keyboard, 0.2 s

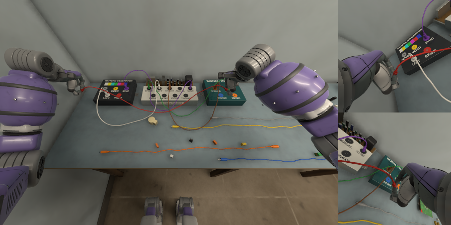R 277 380 384, 19 98 -10, 14 8 99, 1, tips 18 35 106, 19 57 108, 7 45 63, -10 43 57. L -416 381 384, -17 98 -9, 11 -7 -99, 1, tips 18 -35 106, 18 -57 108, 7 -45 62, -11 -43 56. Base. Head 0 55. Camera 1325, 0 82 57, 100 0 0

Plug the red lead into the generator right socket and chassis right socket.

R> a40 f13 w18 i3 e1 j5 x1 L> a23 f13 w18 i3 q3 l5 x1
